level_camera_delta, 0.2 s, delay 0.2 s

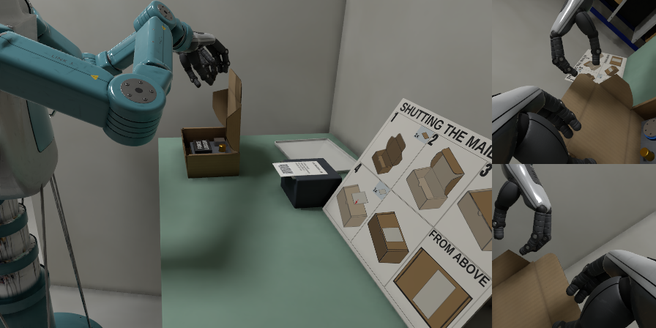R -68 216 1050, 42 88 23, 48 -43 76, 37, tips 15 21 124, 21 73 125, 4 73 125. L -112 266 1196, 43 88 -21, -66 46 60, 40, tips 16 -20 124, 21 -75 125, 4 -75 125. Base. Camera 476, 2 40 92, 100 -4 0

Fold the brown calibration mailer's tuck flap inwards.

R496478557510546510497t500501500i500498500m500498500 L526520554476471520501t500500500i500500500m499500500 B500500500
